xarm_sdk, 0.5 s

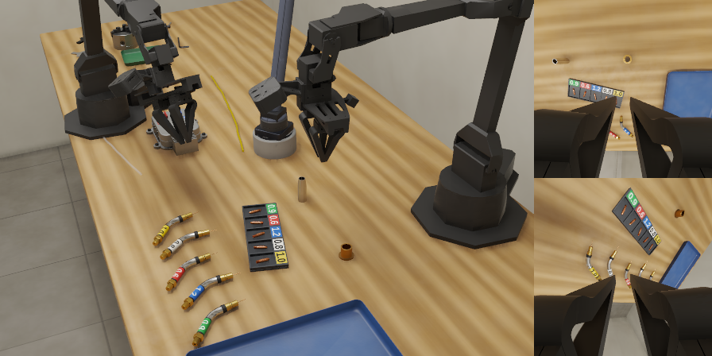R 315 -9 185, 24 41 -88, 9 90 44, 17. L 315 277 224, 0 -3 -100, 69 73 -3, 16. Camera 1176 711 789, -72 -45 -53, -51 86 -5
right.set_servo_cartesian([315.2, -8.8, 185.5, 153.6, 10.3, 169.4])
right.set_gripper_position(214)
left.set_servo_cartesian([315.1, 276.7, 224.1, -178.4, 1.2, 136.7])
left.set_gripper_position(200)

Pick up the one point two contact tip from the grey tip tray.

right.set_servo_cartesian([339.8, -14.0, 181.9, 115.9, 9.4, 153.0])
right.set_gripper_position(218)
left.set_servo_cartesian([310.7, 241.3, 191.4, -179.7, 2.0, 89.8])
